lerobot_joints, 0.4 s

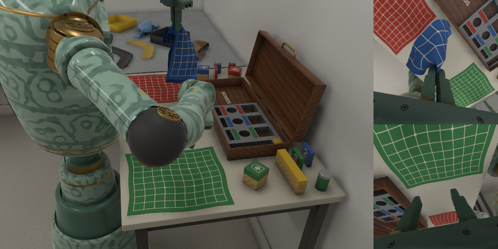R joints 77 71 -99 135 -114 58 -42, 309 -184 958, 1 49 -87, -100 6 2, 53. L joints 98 47 -73 124 -126 132 62, 365 183 1153, 0 0 -100, 51 -86 0, 4. Torso joints 382. Base. Camera 103 -958 1537, 21 80 -56, 97 -25 1
{"right_j1.pos": 77.5, "right_j2.pos": 71.5, "right_j3.pos": -98.9, "right_j4.pos": 134.6, "right_j5.pos": -113.6, "right_j6.pos": 58.0, "right_j7.pos": -42.4, "right_grip.pos": 48, "left_j1.pos": 98.1, "left_j2.pos": 46.8, "left_j3.pos": -73.1, "left_j4.pos": 124.2, "left_j5.pos": -125.7, "left_j6.pos": 131.8, "left_j7.pos": 61.8, "left_grip.pos": 4, "t1.pos": 382.1, "forward.pos": 0.0, "left.pos": 0.0, "turn_left.pos": 0.0}

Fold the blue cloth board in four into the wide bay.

{"right_j1.pos": 71.5, "right_j2.pos": 66.7, "right_j3.pos": -96.2, "right_j4.pos": 129.6, "right_j5.pos": -100.5, "right_j6.pos": 42.7, "right_j7.pos": -47.0, "right_grip.pos": 48, "left_j1.pos": 98.0, "left_j2.pos": 44.6, "left_j3.pos": -71.1, "left_j4.pos": 123.0, "left_j5.pos": -127.1, "left_j6.pos": 135.0, "left_j7.pos": 74.6, "left_grip.pos": 6, "t1.pos": 381.1, "forward.pos": 0.0, "left.pos": 0.1, "turn_left.pos": 0.0}
